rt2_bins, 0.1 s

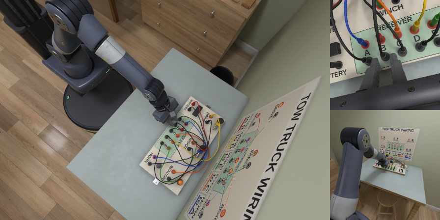R 666 38 57, 55 -1 -83, 0 -100 1, 21. Base. Camera 708 -175 831, -13 29 -95, 80 59 7

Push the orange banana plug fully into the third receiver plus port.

0 116 128 140 128 128 128 206 128 128 128
